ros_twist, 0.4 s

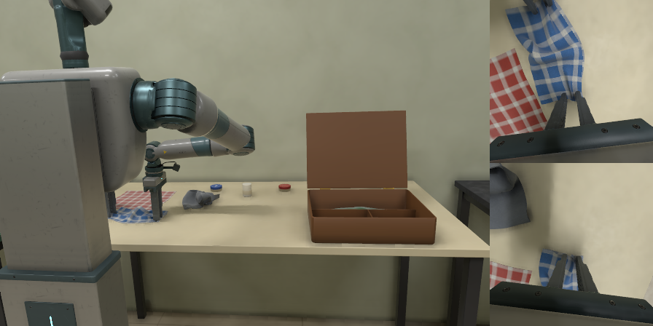R 475 1 15, 0 3 -100, -100 -3 0, 23. L 498 210 15, 0 -2 -100, -96 26 -1, 22. Base. Camera -842 -544 535, 96 14 -23, 13 -99 -4

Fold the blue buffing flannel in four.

right_twist: {linear: {x: 0.008, y: 0.000, z: 0.000}, angular: {x: 0.00, y: -0.01, z: 0.00}}
right_gripper: {position: 0.015}
left_twist: {linear: {x: 0.010, y: -0.002, z: 0.000}, angular: {x: 0.00, y: 0.01, z: -0.02}}
left_gripper: {position: 0.015}
cmd_vel: {linear: {x: 0.000, y: 0.000}, angular: {z: 0.000}}
